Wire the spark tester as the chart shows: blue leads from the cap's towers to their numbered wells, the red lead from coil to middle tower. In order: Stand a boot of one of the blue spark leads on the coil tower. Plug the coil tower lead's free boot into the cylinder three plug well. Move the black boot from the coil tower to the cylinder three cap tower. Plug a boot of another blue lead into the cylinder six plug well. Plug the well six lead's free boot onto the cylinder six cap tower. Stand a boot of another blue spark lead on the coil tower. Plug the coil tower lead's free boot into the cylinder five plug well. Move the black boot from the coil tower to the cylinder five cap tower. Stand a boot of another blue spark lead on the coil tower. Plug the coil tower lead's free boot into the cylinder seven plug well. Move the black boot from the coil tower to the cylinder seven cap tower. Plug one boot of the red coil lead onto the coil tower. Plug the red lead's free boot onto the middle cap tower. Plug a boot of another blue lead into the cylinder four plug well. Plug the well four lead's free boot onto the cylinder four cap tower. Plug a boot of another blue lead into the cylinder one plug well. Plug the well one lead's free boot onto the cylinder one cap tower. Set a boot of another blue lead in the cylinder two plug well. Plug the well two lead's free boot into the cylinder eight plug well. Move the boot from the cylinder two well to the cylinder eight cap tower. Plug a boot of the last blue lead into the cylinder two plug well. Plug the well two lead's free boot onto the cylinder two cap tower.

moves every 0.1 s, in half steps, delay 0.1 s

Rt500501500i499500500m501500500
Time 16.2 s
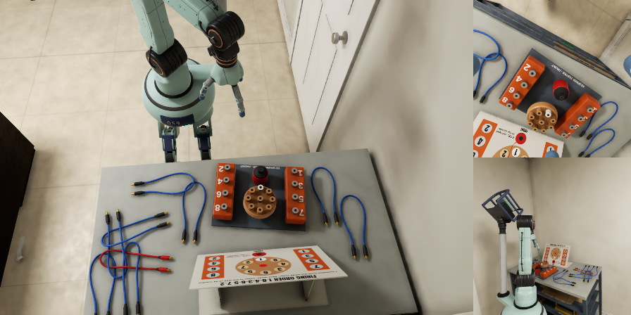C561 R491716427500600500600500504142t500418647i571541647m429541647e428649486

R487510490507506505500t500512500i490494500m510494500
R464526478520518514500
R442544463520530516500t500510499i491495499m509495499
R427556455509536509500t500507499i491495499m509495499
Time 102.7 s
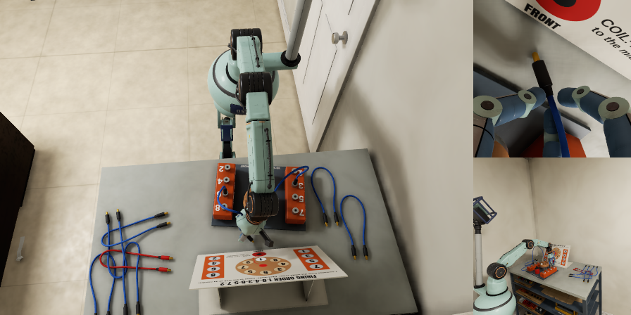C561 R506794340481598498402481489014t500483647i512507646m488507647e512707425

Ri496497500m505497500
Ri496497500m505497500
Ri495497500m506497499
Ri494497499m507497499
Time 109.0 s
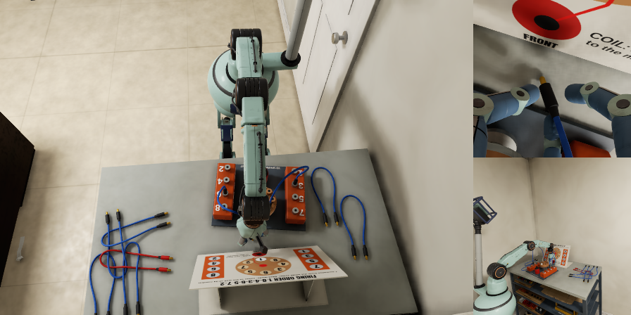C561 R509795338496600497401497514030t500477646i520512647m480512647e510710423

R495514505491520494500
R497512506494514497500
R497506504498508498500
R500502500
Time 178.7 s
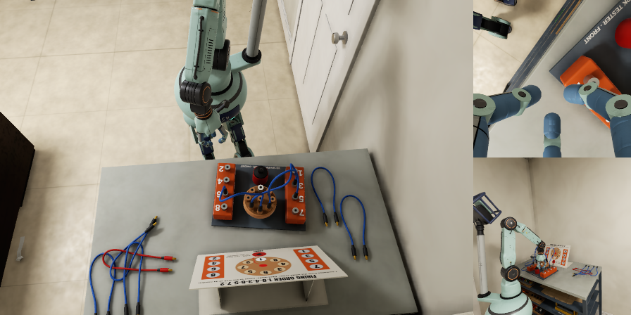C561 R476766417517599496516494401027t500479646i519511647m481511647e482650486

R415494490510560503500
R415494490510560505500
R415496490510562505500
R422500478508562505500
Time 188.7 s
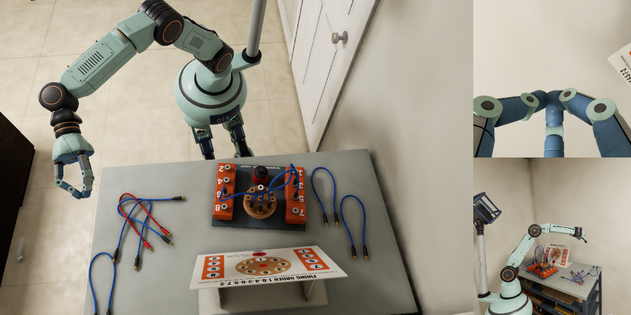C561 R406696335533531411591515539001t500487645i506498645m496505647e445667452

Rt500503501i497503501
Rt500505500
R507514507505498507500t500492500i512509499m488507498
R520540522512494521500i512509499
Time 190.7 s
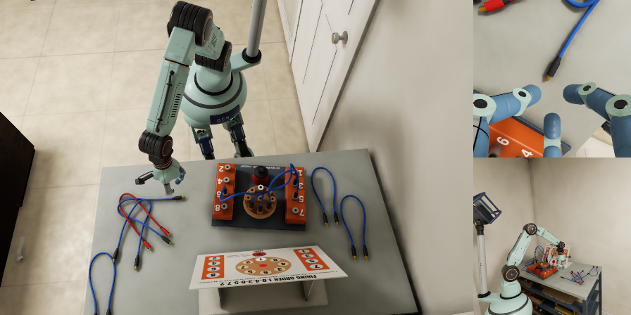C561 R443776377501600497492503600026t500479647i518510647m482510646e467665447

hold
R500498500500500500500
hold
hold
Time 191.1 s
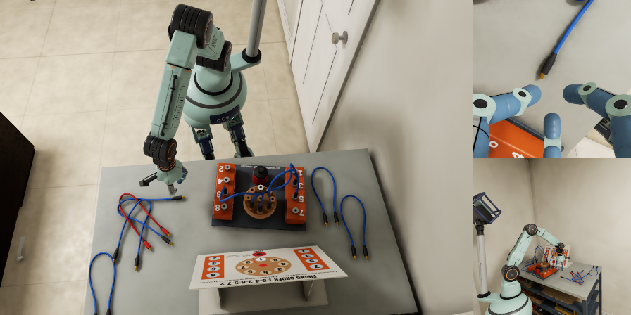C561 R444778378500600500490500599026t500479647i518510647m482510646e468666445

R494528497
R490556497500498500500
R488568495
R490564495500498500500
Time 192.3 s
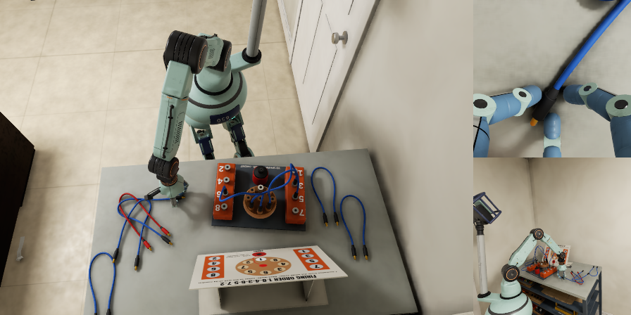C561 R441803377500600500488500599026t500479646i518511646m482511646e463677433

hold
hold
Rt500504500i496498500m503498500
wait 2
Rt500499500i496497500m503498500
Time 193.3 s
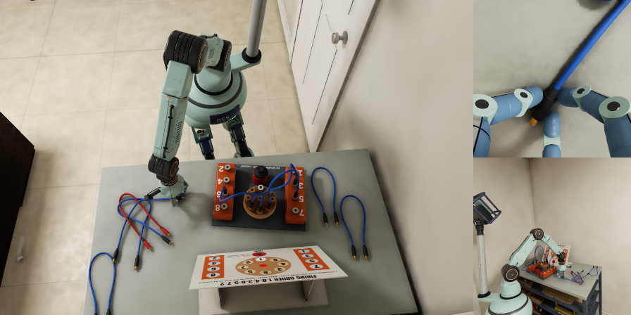C561 R441803377500600500488500599019t500481646i512507646m484509646e463677433

Ri501500500
R500506500t500514493i483490489m518490490
Rt500528483i468481472m533482474
Rt500535474i462477457m538478461
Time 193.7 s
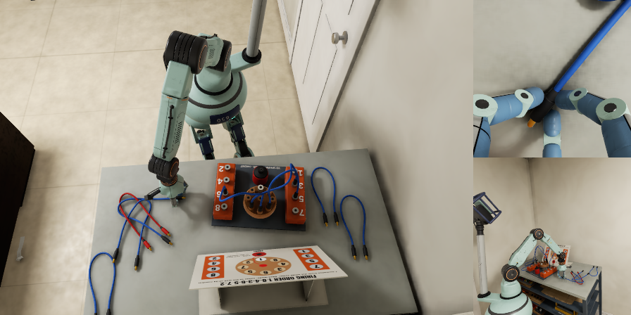C561 R441803377500600500488500599010t500483645i507506644m491506643e463678433

R500496502500502498500t500534475i465477460m531480467
R498484500496504496500t500534476m530480468
R494470497491508489500t500529481i470479469m526482475
R490458495488514483500t500524486i475482477m521485482
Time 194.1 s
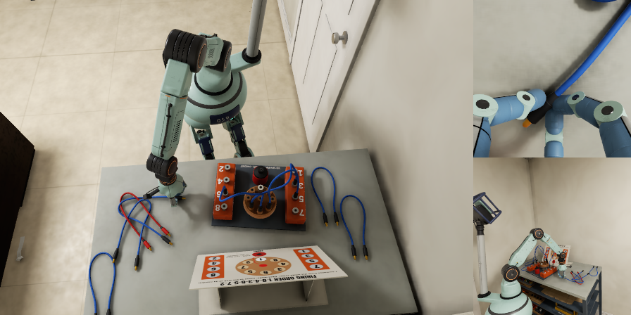C561 R441801377502600498490503599005t500484644i504507643m494506641e463677434

R487448491484520476500i476482477
R483436486479524470500
R479430486475528463500
R476426484474530457500t500526485i474481474m523484480
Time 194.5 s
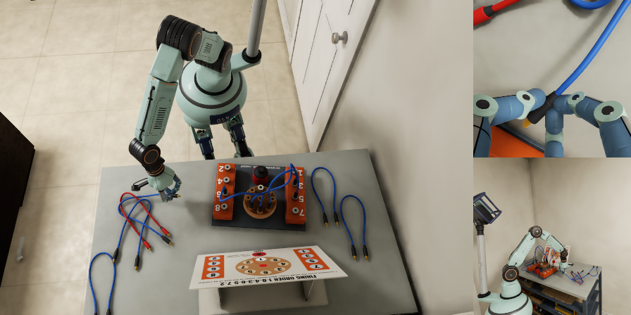C561 R439788374520596482508516598006t500484644i505507643m494506641e459671440

R476424480476530455500t500529481i470479469m526482475
R474420477478528456500t500532478i468477463m529481470
R470416475482524456500t500533476i466477460m531480467
R469414471484522456500
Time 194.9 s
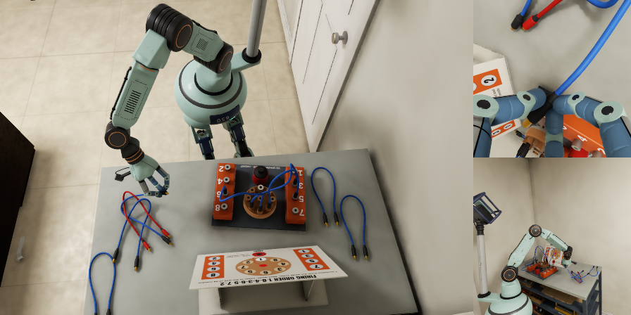C561 R434771369543581460536525590006t500485644i504507643m494506641e452668447

R467410469486518458500
R467406469488516463500
R471404469491514467500
R475402473493510471500
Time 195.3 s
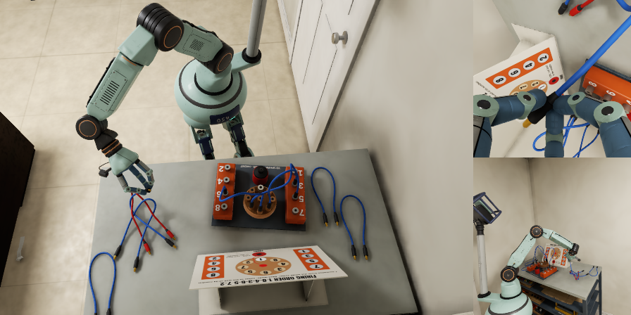C561 R427750362558561446554520581006t500485644i504507643m494506641e445670449

R476400478494506477500
R480396480495504485500
R485394484497504492500
R489394487
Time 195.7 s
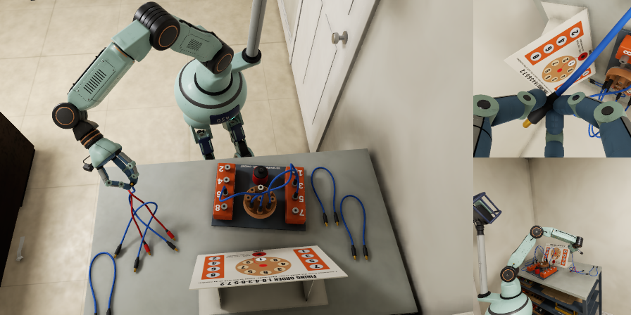C561 R422727357563551442560515578006t500485644i504507643m494506641e442670450

R491396487
R489402489
R491414491
R493430493
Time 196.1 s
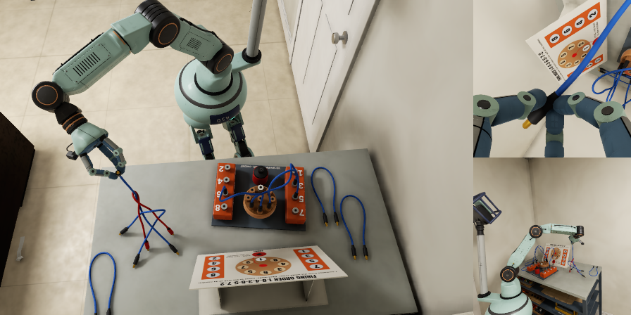C561 R420704354563550441561515578005t500485644i504507643m494506641e442669452

R496456496
R498482498
hold
hold
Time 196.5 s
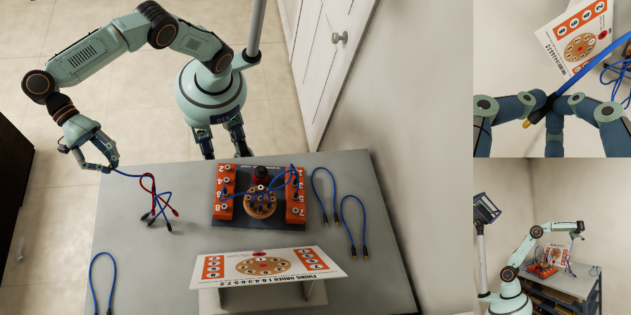C561 R419696353563550441561514578005t500485644i504507643m494507641e441670452

hold
hold
hold
Ri467476461
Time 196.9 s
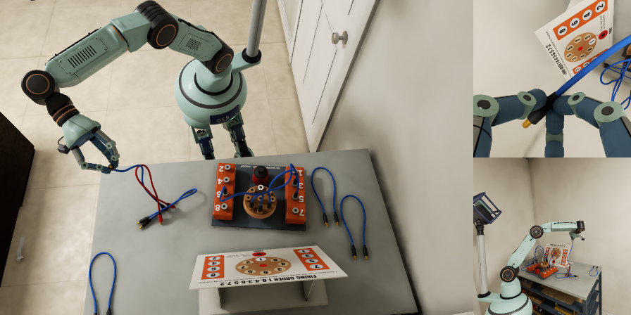C561 R419696353564550441561515578005t500485644i504507643m494507641e441670452

hold
hold
hold
hold
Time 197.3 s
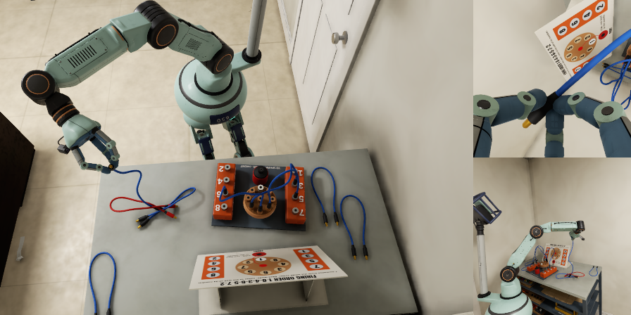C561 R419697353564550441561515578005t500485644i504507643m494506641e441670452

hold
hold
hold
hold
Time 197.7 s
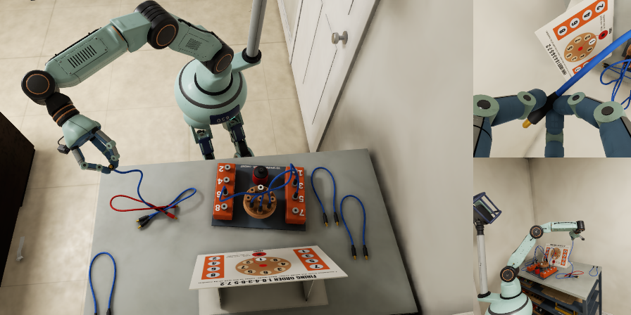C561 R419697353564550441561515578005t500485644i504507643m494506641e441670452

hold
hold
hold
hold
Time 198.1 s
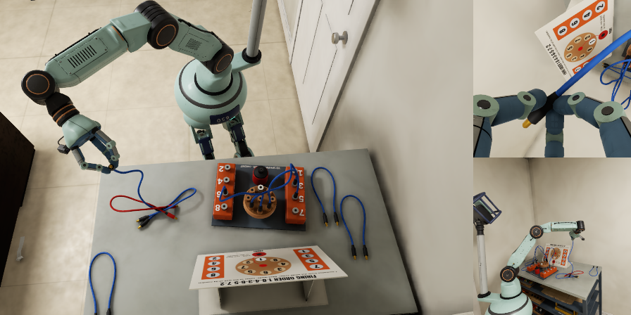C561 R419697353564550441561515578005t500485644i504507643m494506641e441670452

hold
hold
hold
hold
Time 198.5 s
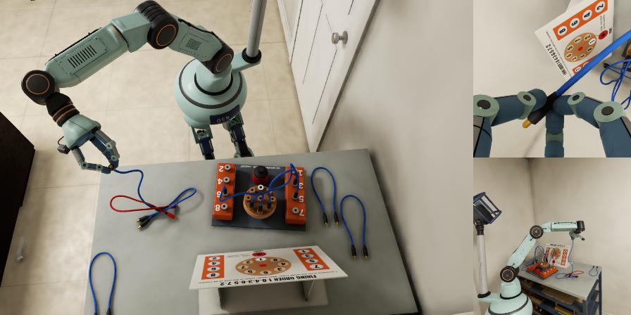C561 R419697353564550441561515578005t500485644i504507643m494506641e441670452

hold
hold
hold
hold
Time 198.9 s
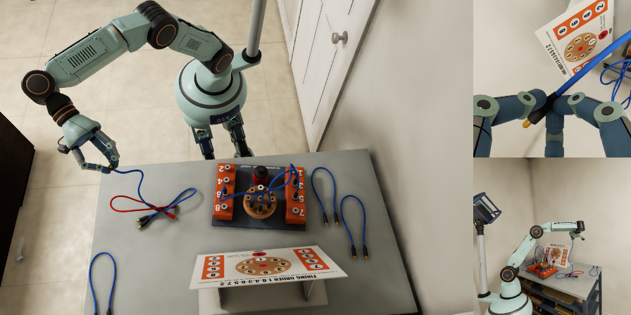C561 R419697353564550441561515578005t500485644i504507643m494506641e441670452

hold
hold
hold
R500498500500500502500
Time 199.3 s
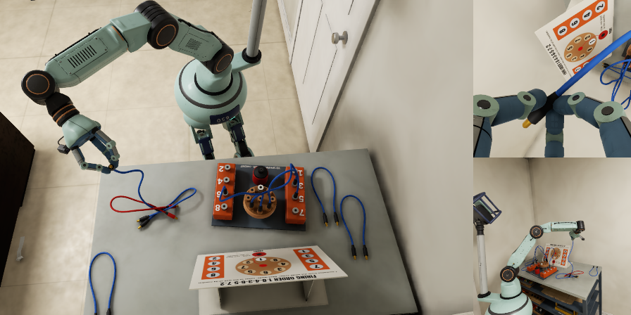C561 R419697353564550441561515578005t500485644i504507643m494506641e441670452

R500496500498502516500
R502492500495504532500
R506488501491502547500
R504486500490500557500
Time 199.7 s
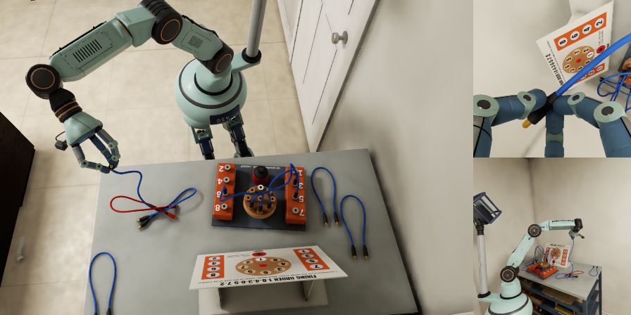C561 R419696353554558438559526576005t500485644i504507643m494506641e444667453

R504486502490498561500
R504488502490496561500
R504488500490494561500
R504488500492490561500
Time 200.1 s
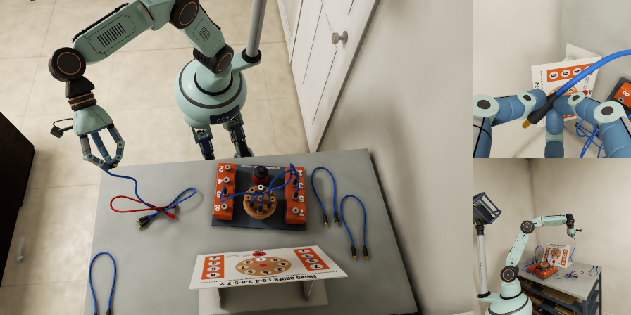C561 R419694353526571434538556574005t500485644i504507643m494506641e456659460

R504488500494488560500
R504486500494486560500
R504488500496484558500
R504488500496484558500
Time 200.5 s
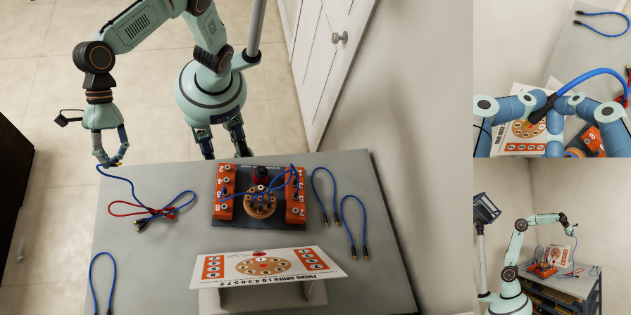C561 R419691353500573431502569573006t500485644i504507643m494507641e466655467

R504490498496482558500
R504490500498480558500t500528481i471478468m527481474
R502492500498480558500t500523486i476481476m522484481
R502490500498480558500i476481477m521484482
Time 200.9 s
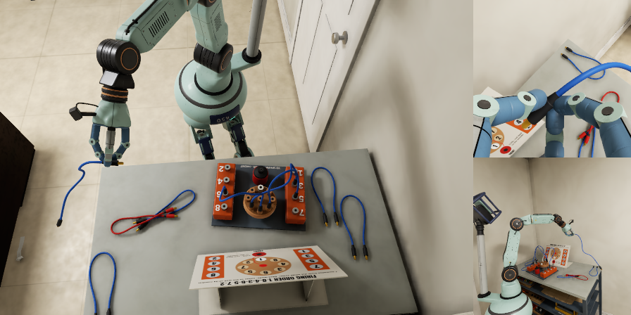C561 R419689353479566428462562568006t500485644i504507643m494507641e473652474

R502490502500478556500
R502492502502478557500
R502492500502478557500
R502492500502478557500
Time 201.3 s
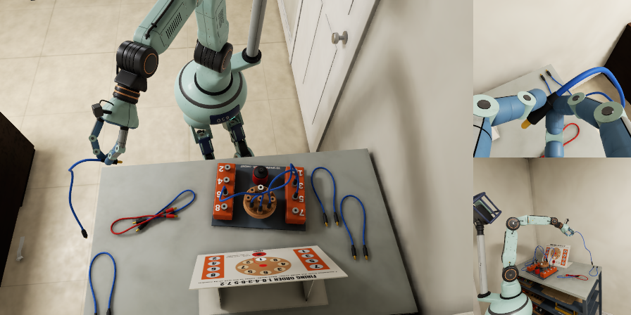C561 R419686353465554423428537559006t500485644i504507643m494506642e478651479

R502492502502478557500
R502492500502476557500
R500490500502476557500
R498492502502478557500
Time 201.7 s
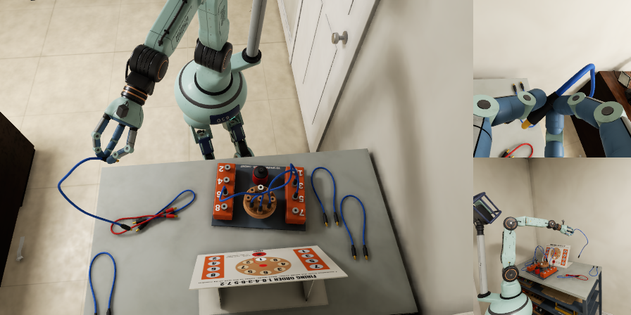C561 R420684353459538417411501545006t500485644i504507643m494506641e480650483

R498492502502478557500
R500492502502478557500
R500492502502476557500
R498492500502476557500
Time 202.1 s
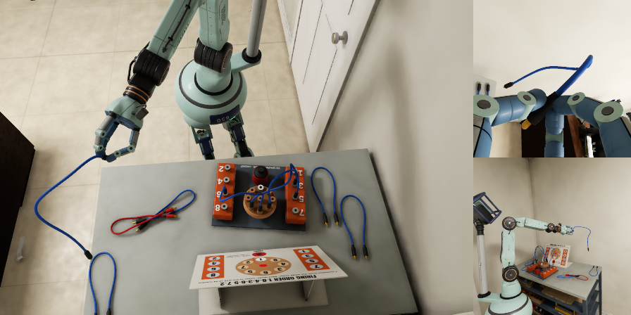C561 R419682353460522411413461529006t500485644i504507643m494506641e481650485

R498492500504478557500
R498492500503480553500t500527483i472479471m525483477
R500494502501486532500t500530480i469477466m528481472
Rt500533476i466476460m531479467
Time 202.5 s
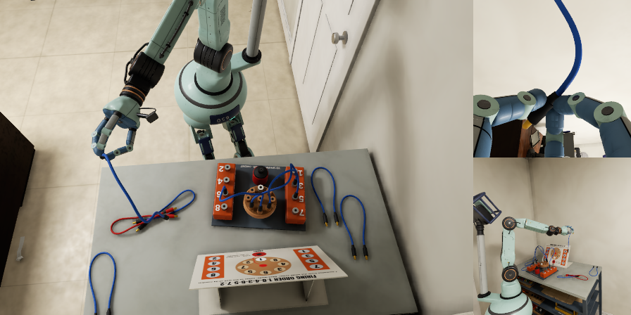C561 R419680353469510406431429515006t500485644i504507643m494507641e480650485

hold
Rt500531479i468477464m529480470
R498500500500500500500t500526484i473479472m525483478
R498496500500492518500t500523486i476481476m522484481
